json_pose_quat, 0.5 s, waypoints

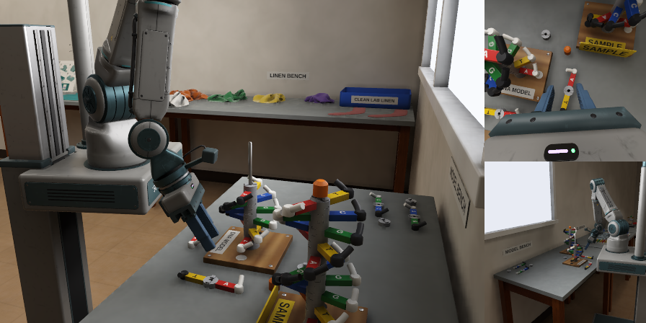R 339 -253 880, 48 3 -88, 5 -100 0, 43. Base. Camera 489 -999 1253, -11 95 -28, 99 11 -1
{"arm": {"position": [0.339, -0.253, 0.880], "rotation": [0.008, -0.968, -0.023, -0.249], "gripper": 0.043}, "base": [0.000, 0.000, 0.000]}

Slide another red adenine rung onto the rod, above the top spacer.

{"arm": {"position": [0.338, -0.259, 0.797], "rotation": [-0.006, -0.971, 0.027, -0.239]}}
